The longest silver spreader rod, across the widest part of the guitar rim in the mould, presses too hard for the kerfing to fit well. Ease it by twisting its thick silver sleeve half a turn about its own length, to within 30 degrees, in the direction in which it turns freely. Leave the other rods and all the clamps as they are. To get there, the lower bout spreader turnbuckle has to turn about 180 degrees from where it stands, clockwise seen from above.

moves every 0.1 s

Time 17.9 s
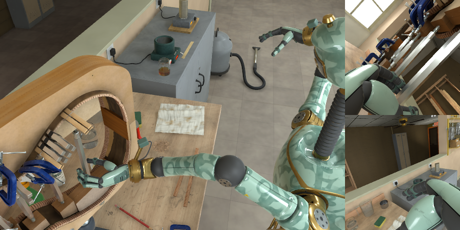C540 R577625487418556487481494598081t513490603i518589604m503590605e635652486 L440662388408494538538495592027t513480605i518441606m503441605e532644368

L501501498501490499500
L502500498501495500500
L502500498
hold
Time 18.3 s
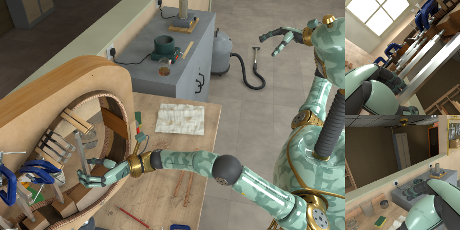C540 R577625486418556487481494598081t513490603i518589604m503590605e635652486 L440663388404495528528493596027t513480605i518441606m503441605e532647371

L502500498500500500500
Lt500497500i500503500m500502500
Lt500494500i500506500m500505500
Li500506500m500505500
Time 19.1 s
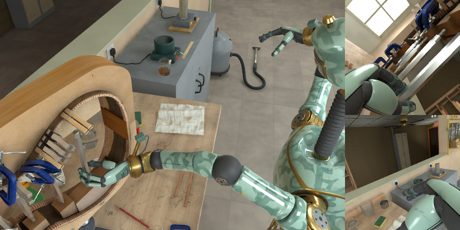C540 R577625486418556487481494598081t513490603i518589604m503590605e635652486 L440663387404495528528493596009t513471605i518449606m503448606e531647371

Lt500494499m500501499
Lt501491497i499509497m500503498
Lt502480491i498518493m501508496
Lt504471483i498525488m501513494
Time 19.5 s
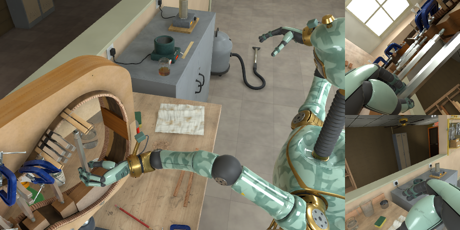C540 R577625487418556487481494598081t513490603i518589604m503590605e635652486 L440663388404495528528493596003t513466604i517451606m503450605e532647371

L503500497500503500500t504472484i499524488m501513494
L505499496500507501500m500510495
L506499495500512501500t503476486m500507496
L507499494500516502500m500505497
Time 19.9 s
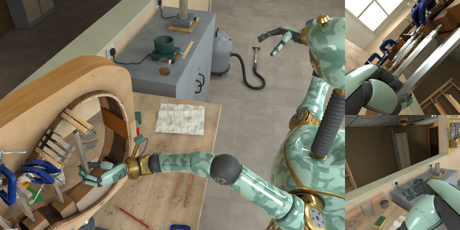C540 R576625487418557487481494598081t513490603i518589604m503590605e635652486 L438663389408494538538494592000t514462602i518454604m504456603e532643368

L507499493499519502500
L507499492499520501500
L506499492500519501500
L506499491500519502500
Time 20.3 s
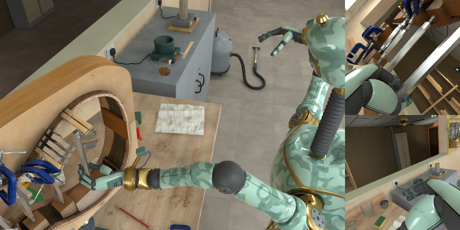C540 R577625487418556487481494598081t513490603i518589604m503590605e635652486 L439663389422493563563495577000t514461602i518454604m504456603e532640358

L505499490500519502500
L505499490500519502500
L504499490500519502500
L503499490499520502500
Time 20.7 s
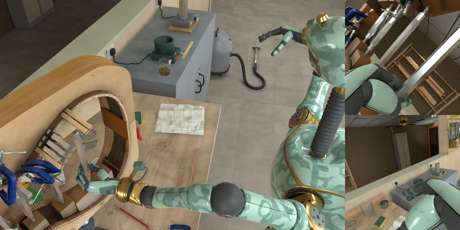C540 R577625487418556487481494598081t513490603i518589604m503590605e635652486 L440663390444492583583498556000t514461602i517454604m504456602e529643344

L503499490499520502500
L502499489500518502500e491527488
L501499488500514502500e492520501
L501500488500509501500
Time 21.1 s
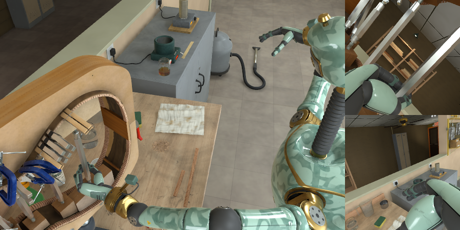C540 R578625487418556487481494598081t513490603i518589604m503590605e635652486 L441663390469491595595500531000t513461602i517455604m504457602e527652337

L501500489500505500500t503477487m499503499
hold
hold
hold
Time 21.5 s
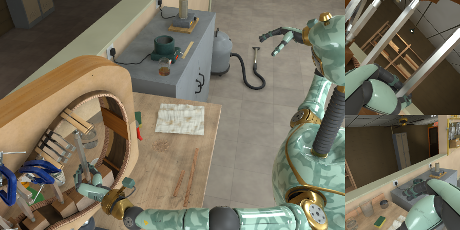C540 R577625487418556487481495598081t513490603i518589604m503590605e635651485 L441663390474492596596500527000t513462602i517455604m503457603e526654338

L501500489t503479489i499519491
Lt501490496i500509497m500501500
Lt500500499i500499500m500499500
Lt500501500i500499500m500498500
Lt500501499i499498499m500497499
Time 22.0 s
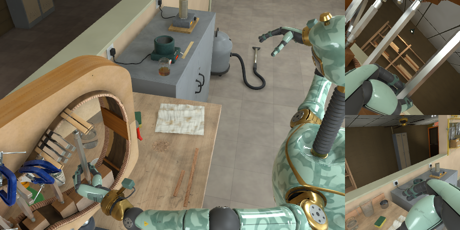C540 R577625487418556487481494598081t513490603i518589604m503590605e635651485 L441663389473492596596500527000t512465603i518453605m503455604e526654338

Lt500500499i500497499m500497499
L502501495t501507500i500491500m500491500
Lt501510500i500489500m500490500
Lt501510500m501490500
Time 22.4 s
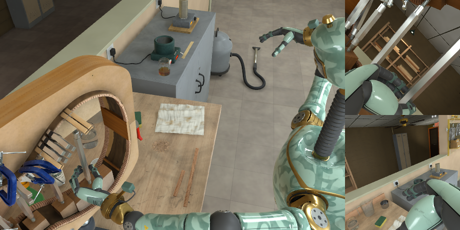C540 R577625485418556487481494598081t513490603i518589604m503590605e635652486 L441663386473491596596500527019t513475604i518443605m503444604e526654338

Lt500508501i500497501m501496501
Lt500502501m501500501
L502499504500496500500
L504499503500489500500i500501500m500501500
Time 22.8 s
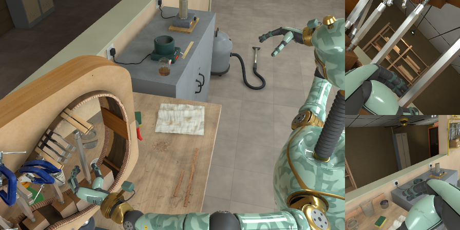C540 R577625486418556487481494598081t513490603i518589604m503590605e634652486 L440663387471491595596500529028t513481605i517440606m504441605e526654338

L505499501501485499500
L505499500501482498500
L504500499500480498500
L503501499500477498500
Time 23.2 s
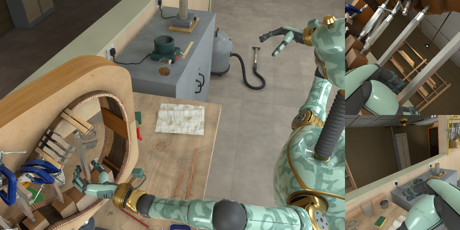C540 R577625486418556487481494598081t513490603i518589604m503590605e635652486 L441662388447492585585498553027t513481605i517441605m504441605e528646342

L502500500501472498500
L502499501501469498500
L502499501501468498500
L502500501501472498500
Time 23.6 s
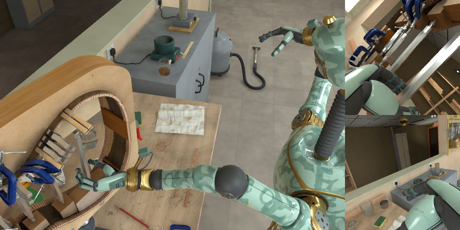C540 R577625487418556487481494598081t513490603i518589604m503590605e635652486 L440662388416493554554496584027t513481605i517441605m504441605e531641361

L502501501502477498500
L501501499502483498500
L501501497501489498500
L502500497501494499500
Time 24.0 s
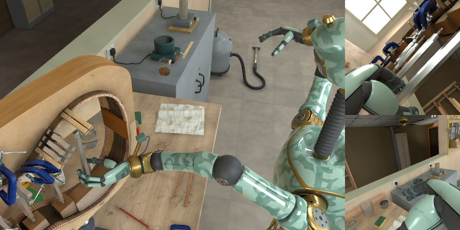C540 R577625486418556487481494598081t513490603i518589604m503590605e635652486 L440663388405495530530494595027t513481605i517441605m504441605e531646370

L502500498
hold
hold
hold
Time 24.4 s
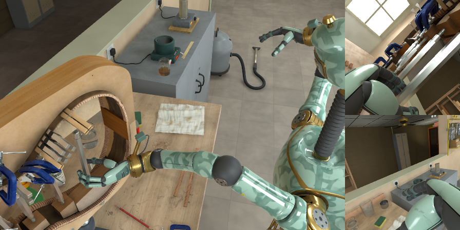C540 R577625486418556487481494598081t513490603i518589604m503590605e635652486 L440663388404495528528493596027t513481605i517441605m504441605e531647371

Lt500498500i500501500
Lt500494500i500506500m500505500
hold
Lt500495500i500506500m500505500
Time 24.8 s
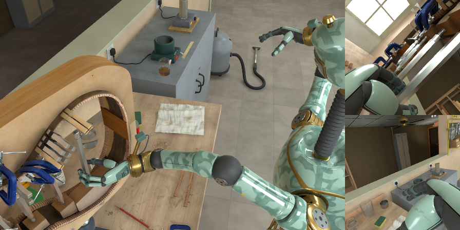C540 R577625486418556487481494598081t513490603i518589604m503590605e635652486 L440663388404495528528493596019t513476605i517445606m504444605e531647371

Lt500495500i500506500m500505500
Lt500495500i500506500m500505500
Lt500495500i500501500m500505500
Lt500495500i500500499m500499500
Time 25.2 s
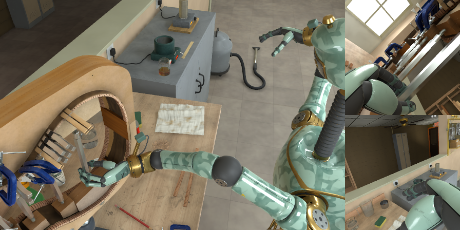C540 R577625486418556487481494598081t513490603i518589604m503590605e635652486 L440663387404495528528493596010t513472605i518449606m504449606e531647371

Lt500495500
Lt500494500
Lt500493497i500507498m500505498
Lt502482491i499516494m500510496
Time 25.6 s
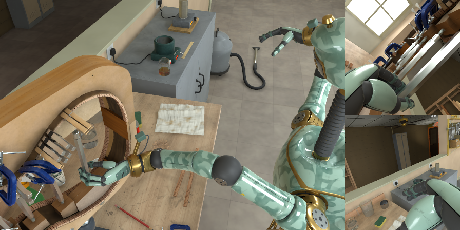C540 R577625487418556487481494598081t513490603i518589604m503590605e635652486 L440663388404495528528493596006t513466605i518448606m504447606e531647371

Lt504472484i499524490m500514494
L503500497500502501500t504471483i499523489m501513494
L505499496500505501500t503473484
L508499495500509501500t503475485m501507496
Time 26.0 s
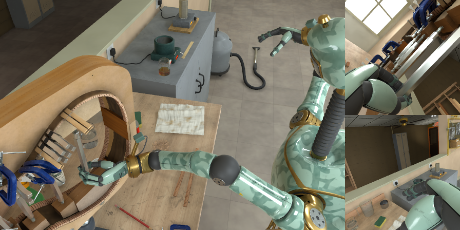C540 R576625487419557487481494598081t513490603i518589604m503590605e635652486 L439663389405495532532493594000t514461602i517453604m504455603e532645370

L509499493499513501500m500505497
L509499492499513501500t503477486
L509499492500509501500
L509499492501505501500
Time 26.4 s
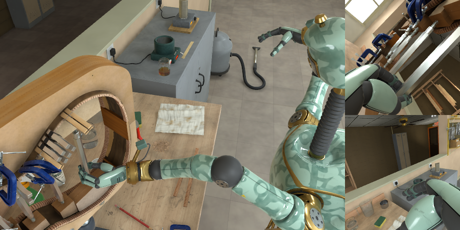C540 R576625487418557487481494598081t513490603i518589604m503590605e635652486 L439663389412494548548495587000t514461602i517453604m504455603e533640364

L509499492
hold
L509499492500499500500
hold
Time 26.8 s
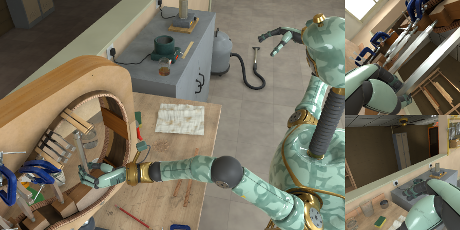C540 R576625487419557487481494598081t513490603i518589604m503590605e635652486 L439663389413494550550494586000t514461602i517453604m504455603e533640363

Lt502478487
Lt501489495i500510496m500503499
Lt500501500i500500501m500499500
Lt500501500i500499500m500498500
Lt500502499i500498499m500498499
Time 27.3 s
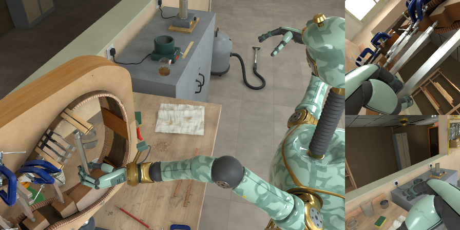C540 R577625487418556487481494598081t513490603i518589604m503590605e635652486 L439663389413494549550494587000t514464603i517450605m504453604e533639363

Lt500501499i500498499m500498499
Lt500508500i500493500m500494499
L502502498t500515500i500487500m500488499
L500502500t500517500i500486500m499488499
